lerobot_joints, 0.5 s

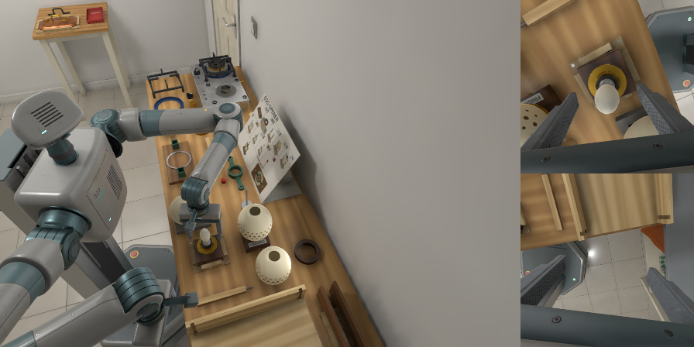R joints -6 118 23 121 -58 88 -142, 409 -429 324, 0 0 -100, 0 -100 0, 128. L joints 93 9 -89 117 93 -90 -162, 431 -56 137, 0 0 -100, -100 -1 0, 94. Torso joints 676. Base. Camera 619 -640 1166, 0 65 -76, 100 2 2
{"right_j1.pos": -5.9, "right_j2.pos": 118.1, "right_j3.pos": 22.6, "right_j4.pos": 121.3, "right_j5.pos": -58.2, "right_j6.pos": 87.9, "right_j7.pos": -142.2, "right_grip.pos": 100, "left_j1.pos": 93.4, "left_j2.pos": 9.3, "left_j3.pos": -89.3, "left_j4.pos": 117.1, "left_j5.pos": 93.1, "left_j6.pos": -89.7, "left_j7.pos": -161.7, "left_grip.pos": 73, "t1.pos": 676.2, "forward.pos": 0.0, "left.pos": 0.0, "turn_left.pos": 0.0}

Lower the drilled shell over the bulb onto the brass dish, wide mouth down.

{"right_j1.pos": -5.9, "right_j2.pos": 118.1, "right_j3.pos": 22.6, "right_j4.pos": 121.3, "right_j5.pos": -58.2, "right_j6.pos": 87.9, "right_j7.pos": -142.2, "right_grip.pos": 100, "left_j1.pos": 93.8, "left_j2.pos": 9.3, "left_j3.pos": -88.9, "left_j4.pos": 116.9, "left_j5.pos": 93.8, "left_j6.pos": -90.0, "left_j7.pos": -161.8, "left_grip.pos": 100, "t1.pos": 676.3, "forward.pos": 0.0, "left.pos": -0.1, "turn_left.pos": 0.0}
